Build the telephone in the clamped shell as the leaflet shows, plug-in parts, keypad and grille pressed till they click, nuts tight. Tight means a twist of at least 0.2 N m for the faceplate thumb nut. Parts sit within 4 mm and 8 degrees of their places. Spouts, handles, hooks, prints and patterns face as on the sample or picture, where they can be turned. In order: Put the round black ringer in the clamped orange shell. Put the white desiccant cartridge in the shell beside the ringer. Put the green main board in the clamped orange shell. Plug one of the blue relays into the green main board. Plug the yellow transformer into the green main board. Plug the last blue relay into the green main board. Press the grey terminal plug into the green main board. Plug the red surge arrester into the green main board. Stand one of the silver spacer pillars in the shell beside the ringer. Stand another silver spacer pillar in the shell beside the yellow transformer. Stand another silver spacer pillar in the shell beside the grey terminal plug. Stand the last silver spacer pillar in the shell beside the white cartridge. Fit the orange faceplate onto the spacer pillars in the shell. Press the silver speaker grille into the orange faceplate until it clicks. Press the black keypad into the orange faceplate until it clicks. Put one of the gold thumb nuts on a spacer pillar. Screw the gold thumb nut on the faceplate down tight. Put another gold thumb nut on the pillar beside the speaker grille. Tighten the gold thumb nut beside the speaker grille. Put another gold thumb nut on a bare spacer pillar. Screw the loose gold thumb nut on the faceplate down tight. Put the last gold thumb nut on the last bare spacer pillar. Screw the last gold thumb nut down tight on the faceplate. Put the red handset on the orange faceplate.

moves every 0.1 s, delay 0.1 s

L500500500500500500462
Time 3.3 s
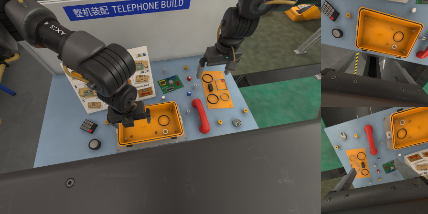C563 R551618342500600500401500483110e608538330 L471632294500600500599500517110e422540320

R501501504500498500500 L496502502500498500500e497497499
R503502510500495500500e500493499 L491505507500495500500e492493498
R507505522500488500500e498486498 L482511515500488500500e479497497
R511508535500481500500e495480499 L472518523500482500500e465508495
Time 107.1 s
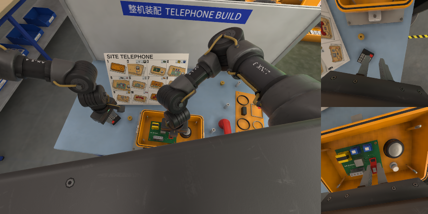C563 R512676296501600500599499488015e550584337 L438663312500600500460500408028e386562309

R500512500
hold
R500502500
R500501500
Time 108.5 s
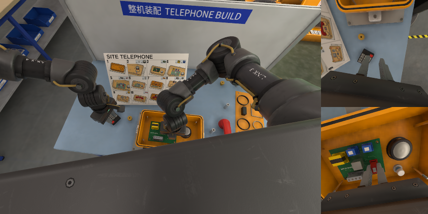C563 R511682296500600500599500489015e551589335 L438663311500600500460500408028e386562309

R500509500
R500508500
hold
hold
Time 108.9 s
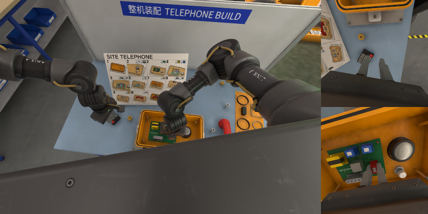C563 R511683297500600501599500489015e551589335 L438663312500600500460500408028e386562309

R500504500
R500501500
hold
hold
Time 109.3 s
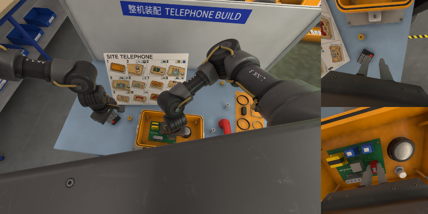C563 R511683296500600500599500489015e551589335 L438663311500600500460500408028e386562309

hold
R500500500500500500500
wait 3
R500500500500500500515
hold
hold
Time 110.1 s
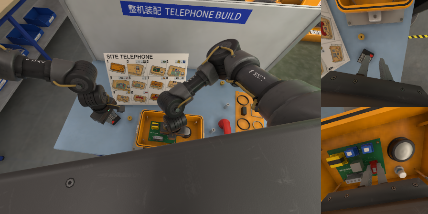C563 R511683296500600500599500489015e551589335 L438663312500600500460500408028e386562309

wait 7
R501500499
hold
hold
hold
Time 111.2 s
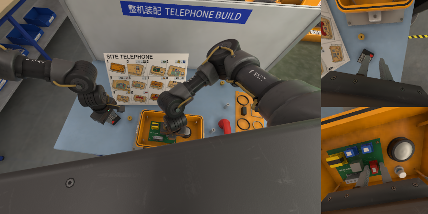C563 R511683296500600500599500489030e552589335 L438663311500600500460500408028e386562309

R500492500
R501483501
R509470506500501500500
R521464512500502500500
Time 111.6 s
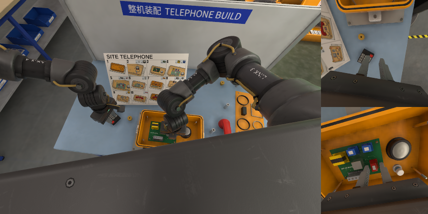C563 R512677297500600500599500489030e552585337 L438663311500600500460500408028e386562309

R539470521500504500500
R555481529499505500500
R565492533499506500500
R567497535500506500500e591481487
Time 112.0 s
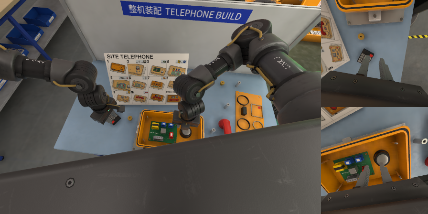C563 R528669305500600500599500484030e568577340 L438663312500600500460500408028e386562309

R565500535500506500500e585481479
R564500535500506500500e580481472
R565500534500506500500e575482466
R565500535500506500500e565483464
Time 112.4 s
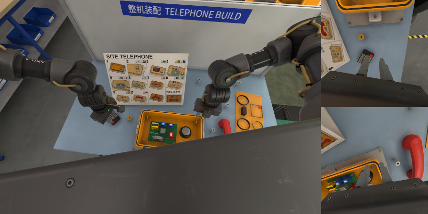C563 R556668320500600500597500475030e608568329 L438662311500600500460500408028e386562309

R566500535500506500500e555483464
R565500535501506500500
R561502533501505500500 L500500500
R556505530501505500500
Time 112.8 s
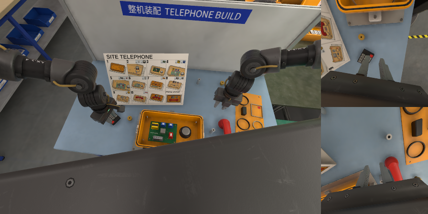C563 R578669332500600500595500468030e623563318 L438663311500600500460500408028e386562309

R545511525500504500500
R534516519500503500500
R519518510
R508515504501501499500
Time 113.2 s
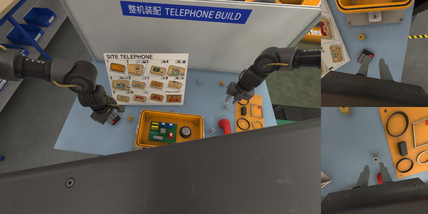C563 R594674341499600499593500463030e630563311 L438663311500600500460500408028e386562309

R501509500
hold
R500500500500500500500
R500500500
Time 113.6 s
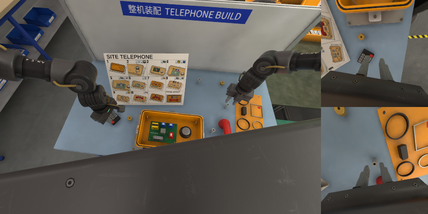C563 R596677341500600500593500463030e630565312 L438663312500600500460500408028e386562309

hold
R499503499500500500504
R498507498
R498514498
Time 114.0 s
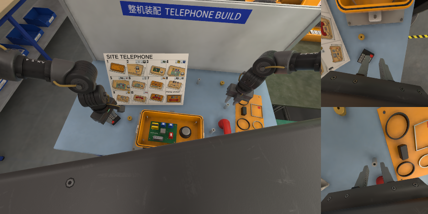C563 R595677341500600500593500463034e630566311 L438663311500600500460500408028e386562309

R499519499
R500519500
R500515500e494505505
R500508500e496501504
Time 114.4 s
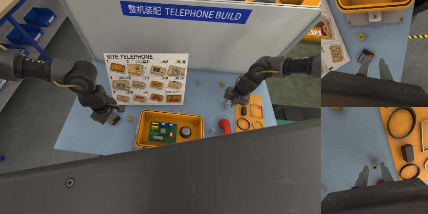C563 R595685341500600500593500463034e627570313 L438663311500600500460500408028e386562309

Re499501501
R499500500
hold
hold
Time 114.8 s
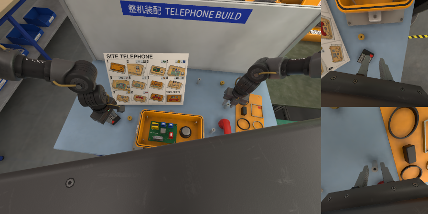C563 R595685341500600500593500463034e627570314 L438662311500600500460500408028e386562309

R500500500500500500474
hold
hold
R500500499
hold
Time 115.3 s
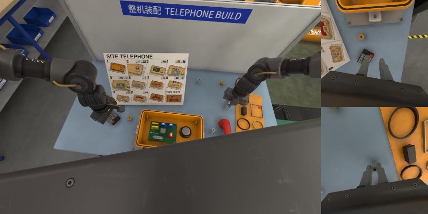C563 R595685341500600500593500463016e627570313 L438662311500600500460500408028e386562309

hold
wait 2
R500492500
R498482500500501500500
R492465500500504500500
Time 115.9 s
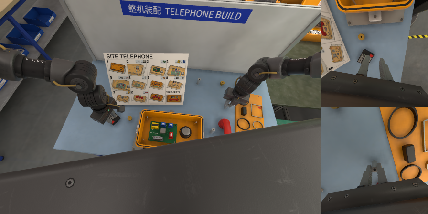C563 R595683341500600500593500463016e628568313 L438662311500600500460500408028e386562309

R483453499500510500500
R466448497500519500500e499476506
R451453493499529500500e487480517
R440467487499536500500
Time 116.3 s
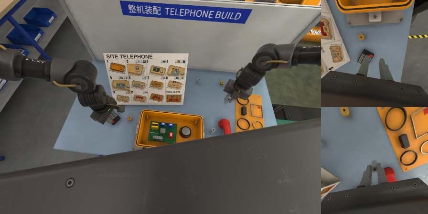C563 R584665340500600501582501443016e628560315 L438662312500600500460500408028e386562309

R437480481499541500500
R439491473499543500500
R444497466499543500500e459511529
R451500459499541500500e458511527
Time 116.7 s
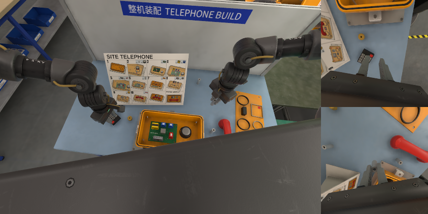C563 R563659332500600500546500411016e619561323 L438663311500600500460500408028e386562309

R456501456499539500500
R465502458499534500500
R474503464499527500500
R485507476500517500500
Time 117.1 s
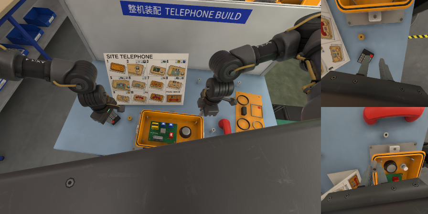C563 R547660316500600500500500400016e602566333 L438662311500600500460500408028e386562309

R493509488500509500500
R498509496
R500506499
hold
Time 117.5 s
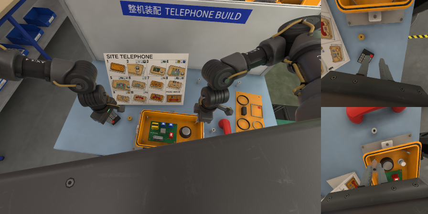C563 R544663312500600500488500401016e596571334 L438662311500600500460500408028e386562309

hold
hold
R500502500
R499504501
R499506501
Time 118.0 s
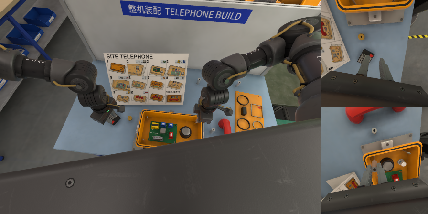C563 R545664312500600500488500401016e596572334 L438662312500600500460500408028e386562309

R499508501
R500509500
R500510500
R500512500
